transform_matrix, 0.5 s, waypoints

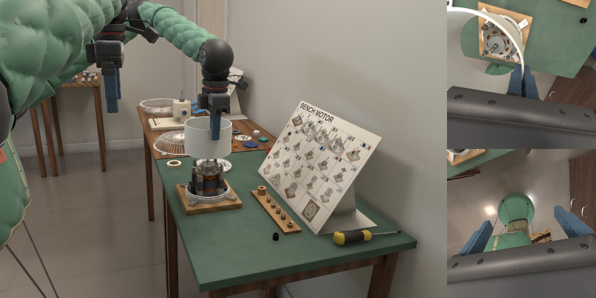R 454 -183 368, 0 0 -100, 0 -100 0, 110. L 699 -43 233, 0 0 -100, 8 -100 0, 3. Camera 512 -947 540, 21 91 -35, 98 -22 3
right matrix: 1.000 0.000 -0.002 0.454 0.000 -1.000 -0.001 -0.183 -0.002 0.001 -1.000 0.368; gripper: 0.110
left matrix: 0.996 0.085 -0.001 0.699 0.085 -0.996 -0.001 -0.043 -0.001 0.001 -1.000 0.233; gripper: 0.003

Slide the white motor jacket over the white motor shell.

right matrix: 1.000 0.001 -0.003 0.453 0.001 -1.000 0.000 -0.183 -0.003 0.000 -1.000 0.369
left matrix: 0.996 0.086 -0.001 0.699 0.086 -0.996 0.004 -0.043 -0.001 -0.004 -1.000 0.164; gripper: 0.000
